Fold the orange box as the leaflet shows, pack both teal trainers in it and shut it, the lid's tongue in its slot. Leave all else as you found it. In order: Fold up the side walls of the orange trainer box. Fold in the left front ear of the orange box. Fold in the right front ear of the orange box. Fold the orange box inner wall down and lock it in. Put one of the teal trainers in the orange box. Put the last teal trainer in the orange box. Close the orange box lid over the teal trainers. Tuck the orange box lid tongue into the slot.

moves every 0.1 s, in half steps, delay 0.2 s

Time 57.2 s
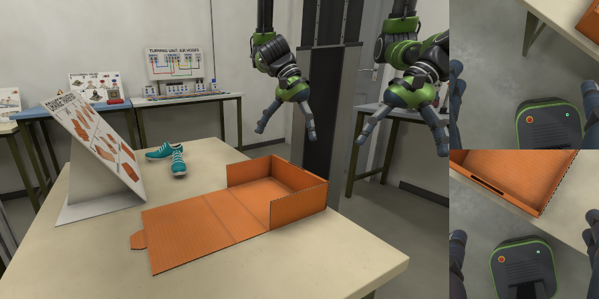C520 R540544400479593470414497551126t500425646i512574647m488574647e543489512 L594545367473588462418500557126t500575646i512426647m488426647e647491461

R401476499499514502500t500510500i500490500m500490500 Lt500490500i500510500m500510500
R364474500499520502500t500511500i500488500m500488500 Lt500489500i500512500m500511500
R355482506499522504500t500510499i500490499m500489499 Lt500490499i500511499m500510499
R351490516497524505500t500510499i500490499m500489499 Lt500490499i500511499m500510499
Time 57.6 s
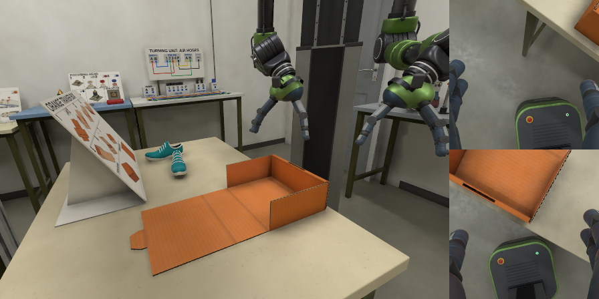C520 R532543400477593470416497554124t500429646i512570647m488570647e545490511 L594545367473588462418500557124t500572646i512430647m488430647e647491461

R350496528497524505500t500511500i500489500m500489500 Lt500490500i500511500m500511500
R351500540497522503500t500512500i500489500m500494500 Lt500489500i500513500m500512500
R353504548497522503500t500505500i500495500m500494500 Lt500489500i500513500m500512500
R358506557495522505500t500504500i500496500m500495500 Lt500489500i500512500m500512500
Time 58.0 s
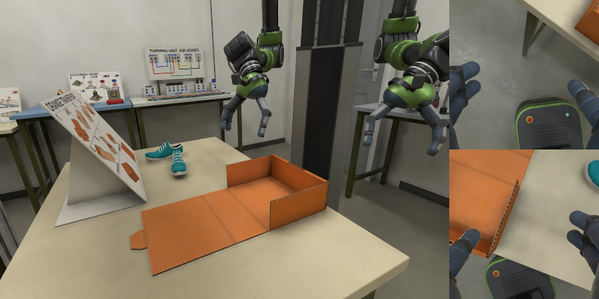C520 R507541402472592472423496564095t500443646i512555647m488554646e550490505 L594545367473588462418500557095t500557646i512446646m488445647e647491461

R362510566495522505500t500503500m500497500 Lt500489500i500505500m500510500
R367512576493522506500t500509500i500493500m500494500 Lt500496500i500505500m500505500
R373516584493522506500t500502500i500498500m500497500 Lt500495500m500504500
R379518593494524508500t500499500m500500501
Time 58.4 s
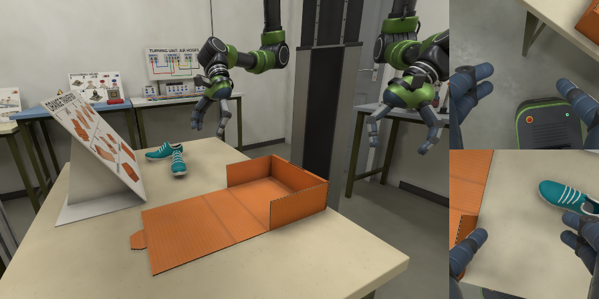C520 R483542411468591473432497573081t500450646i512549647m488548646e551491499 L594545367473588462418500557068t500544646i512459646m488459647e647491461

R385522600494524508500i500502500m500502500 Lt500492499i500506500m500506500
R393526606494522508500 Lt500498500i500502500m500502500
R402528608494522508500 Lt500501500i500499500m500499500
R412534607494520510500 Li500498500m500498500
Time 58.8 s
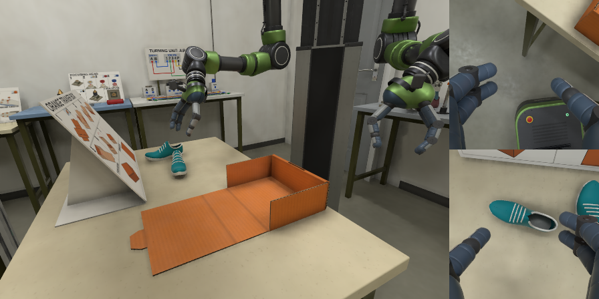C520 R462545427462589474442499582077t500452646i512547647m488547647e550492494 L594545367473588462418500557058t500538646i512463646m488463647e647491461

R426536598494518510500
R450526569496514507500
hold
hold
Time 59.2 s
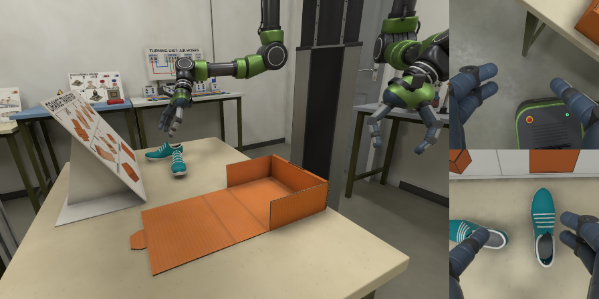C520 R446550444455586475452500588078t500452646i512547647m488547646e547492490 L594545367473588462418500557058t500539646i512463646m488463647e647491461

hold
hold
hold
hold
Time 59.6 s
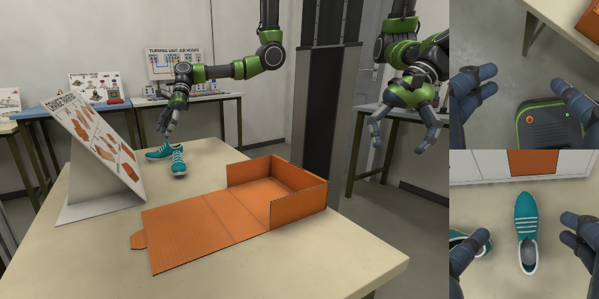C520 R443552449453585476455501589078t500452646i512547647m488548646e546492490 L594545367473588462418500557059t500539646i512463646m488463647e647491461

R503498503
R505498503
hold
hold
R502498501
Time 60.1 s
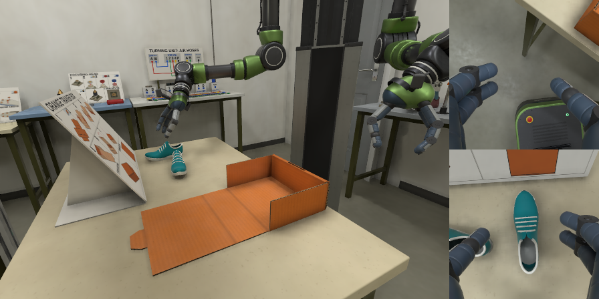C520 R443552449452585476455500589078t500452646i512547647m488548646e546492490 L594545367473588462418500557059t500539646i512463646m488463647e647491461

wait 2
R500526500t500505500i500495500m500495500
R497552497500502500500
R497568497i500495500m500495500
R500564498500502500500t500505500i500495500m500495500
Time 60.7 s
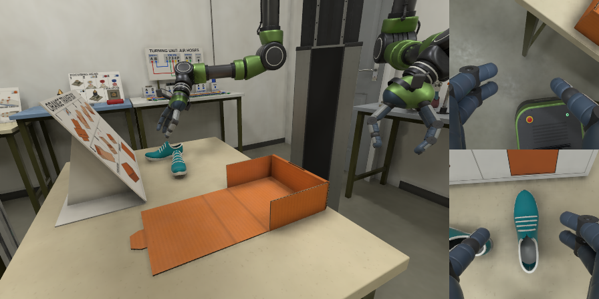C520 R443553449452585476455500589077t500453646i512546647m488547646e546492490 L594545367473588462418500557059t500539646i512463646m488463647e647491461

R500554500t500505500i500495500m500495500
R502546501t500505500i500495500m500495500
R502538501t500505500i500495500m500495500
R502530501t500505500i500495500m500495500
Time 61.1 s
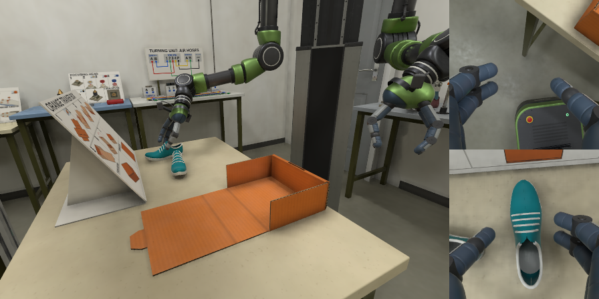C520 R443564448452585476456500590064t500459646i512540647m488540646e543492489 L594545367473588462418500557059t500539646i512463646m488463647e647491461

Rt500505500i500495500m500495500
Rt500505500i500495500m500495500
Rt500505500i500495500m500495500
Rt500505500i500495500m500495500
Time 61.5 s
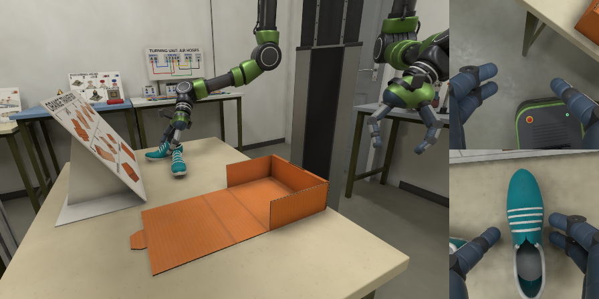C520 R443570448452585476456500590052t500465646i512534647m488535646e541492489 L594545367473588462418500557059t500539646i512463646m488463647e647491461

Rt500505500i500495500m500495500
Rt500506500i500495500m500495500
Rt500506500i500495500m500495500
Rt500506500i500494500m500495500
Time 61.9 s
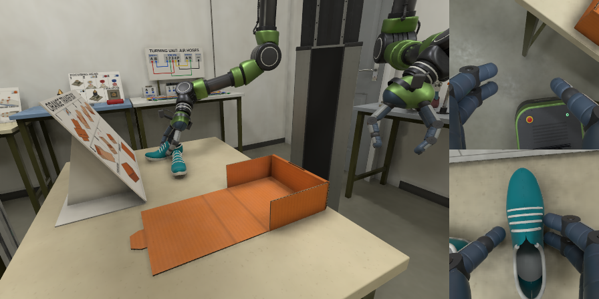C520 R443570448452585476456500590041t500471646i512529647m488529647e541492489 L594545367473588462418500557059t500539646i512463646m488463647e647491461

Rt500502500i500498500m500499500
Rt500507497i500494498m500495498
R500500502t500513495i500490497m500490497
Rt500517494i500487496m500487497
Rm500488497
Ri500487496m500487497
R502490501
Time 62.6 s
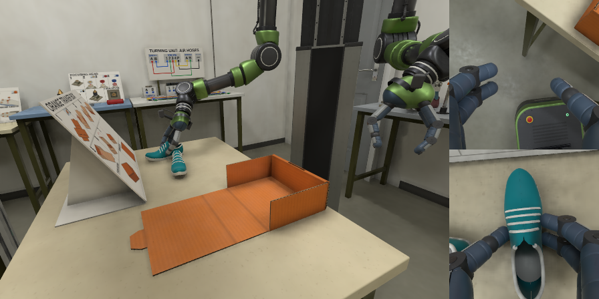C520 R443570448452585476456500590031t500477645i512525647m488525646e541492489 L594545367473588462418500557059t500539646i512463646m488463647e647491461

R502472501
R500440498500498500500
R497404495500492500500
R501388479500474500500
R513398455500448500500
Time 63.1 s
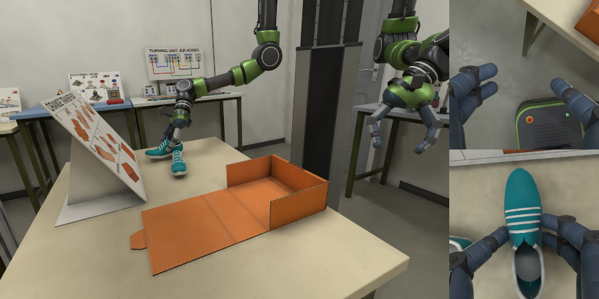C520 R443566448452585476456500590031t500477645i512525647m488525647e543492489 L594545367473588462418500557059t500539646i512463646m488463647e647491461

R535420429500428500500
R563442407500418500500
R588458395500418500500
R604470391500422500500
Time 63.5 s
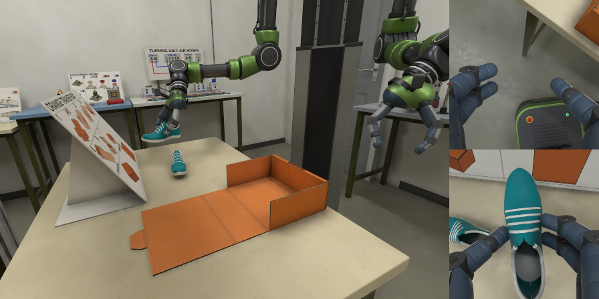C520 R445549441459585466436500576031t500477645i512525647m488525647e540492489 L594545367473588462418500557059t500539646i512463646m488463647e647491461

R615478392500426498500
R619486393500432498500
R622490396498436499500
R624496398498440499500
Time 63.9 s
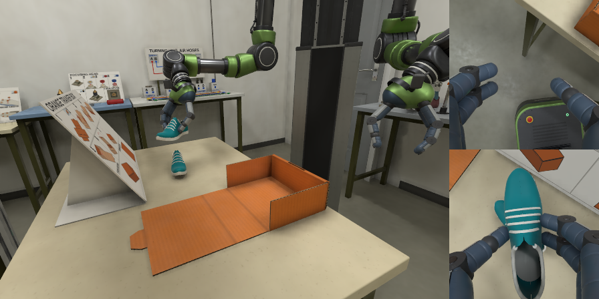C520 R461543423478585452408499540031t500477645i512525647m488525647e537492488 L594545367473588462418500557059t500539646i512463646m488463647e647491461

R627500399498444499500
R629504401500446498500
R632506402500450498500
R632510404500452498500
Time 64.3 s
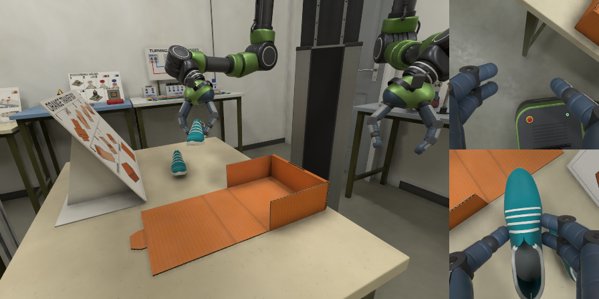C520 R481542405497585447400499506031t500477645i512525647m488525647e536492485 L594545367473588462418500557059t500539646i512463646m488463647e647491462

R631514408498456499500
R626516414498462499500
R620516422498466499500
R615518425500470498500
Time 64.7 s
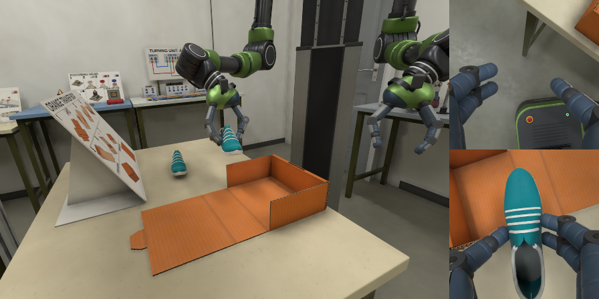C520 R503544388512585449403500478031t500477645i512525647m488525647e534491479 L594545367473588462418500557059t500539646i512463646m488463647e647491462

R593516443500476498500
R557508465
R526504487
hold
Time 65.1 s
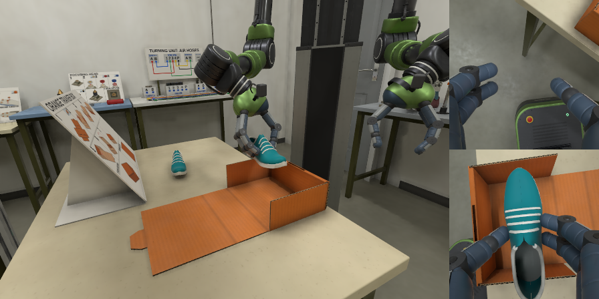C520 R522547375521585452408500460031t500477645i512525647m488525647e533490472 L594545367473588462418500557059t500539646i512463646m488463647e647490462

hold
hold
R501528504
R499560504
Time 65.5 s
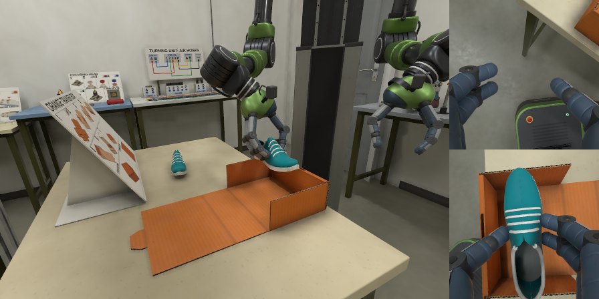C520 R526548373523585452409500458031t500477645i512525647m488525647e533490470 L594545367473588462418500557059t500539646i512463646m488463647e647490462

R499582504
R499584502
R499570502
R500552502
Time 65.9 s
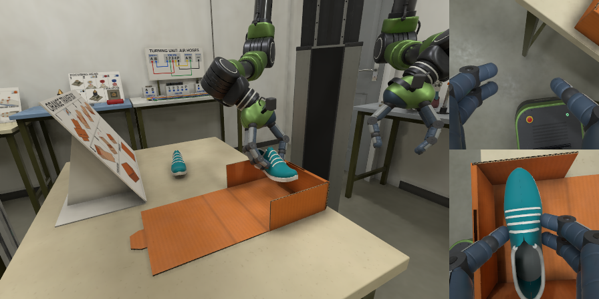C520 R526556373523585452409501458031t500477645i512525647m488525647e532490469 L594545367473588462418500557059t500539646i512463646m488463647e647491462

R501538504
R501528504
R500518502
hold
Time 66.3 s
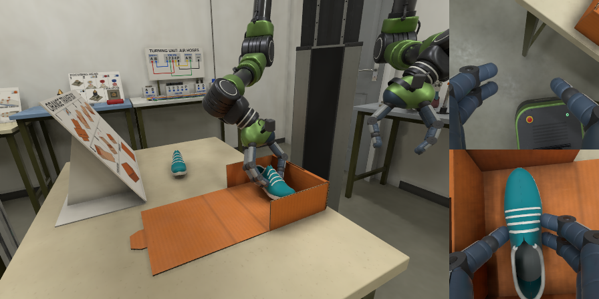C520 R525566373523585452409501458031t500477645i512525647m488525647e531489466 L594545367473588462418500557059t500539646i512463646m488463647e647490462

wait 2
Rt500511496i500490497m500490497
R498498500t500504499i500497499m500497499
R498496500t500499500i500501500m500501500
R496492499t500498500i500502500m500502500
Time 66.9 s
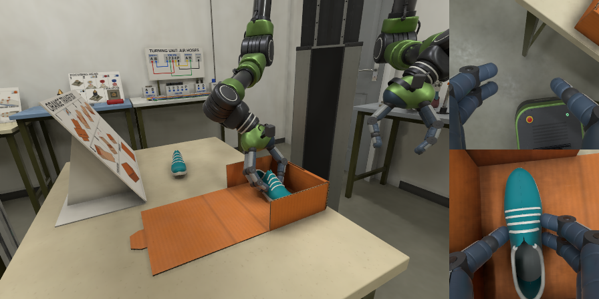C520 R525569373523585452409500458032t500476645i512525647m488525647e530488465 L594545367473588462418500557059t500539646i512463646m488463647e647490462

R496476499t500497500i500503500m500503500
R493454498t500496500i500504500m500504500
R491426498t500488500i500511500m500511500
R484406496t500481500i500518500m500518500
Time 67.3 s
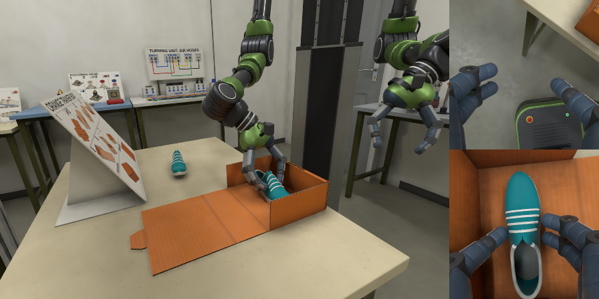C520 R524567373523585452409500458038t500473645i512528647m488528647e530488465 L594545367473588462418500557059t500539646i512463646m488463647e647490462

R456414482499502502500t500482500i500516500m500516500
R422440470498504507500
R389470471496508509500
R370488484497510511500
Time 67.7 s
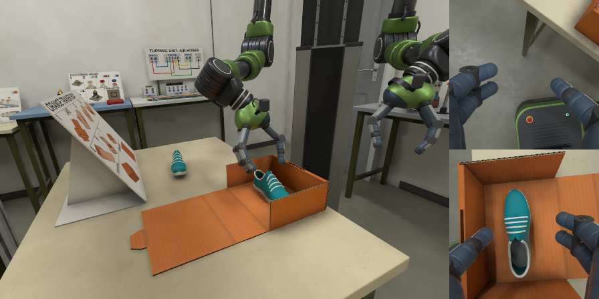C520 R520553371522585451409499459073t500454645i512545647m488545647e530489467 L594545367473588462418500557059t500539646i512463646m488463647e647490462

R364498510497510511500
R366500532495510514500
R374502557495510514500
R381500574495512514500
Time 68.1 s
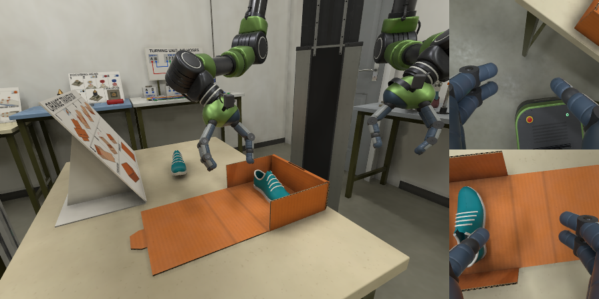C520 R498551369514585449407493463078t500452645i512547647m488547647e523486461 L594545367473588462418500557059t500539646i512463646m488463647e647491462

R391502590495512514500
R402502600497512513500
R413502613497510513500
R422502621497510513500
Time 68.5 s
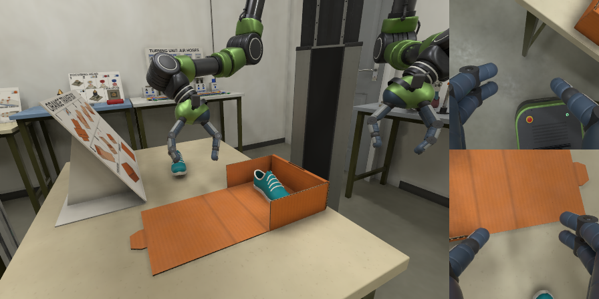C520 R477551382504584446406485470078t500452645i512547647m488547647e519486466 L594545367473588462418500557059t500539646i512463646m488463647e647490462

R436502630497508511500
R450502633497508511500
R466502631498506509500
R478500621500506506500
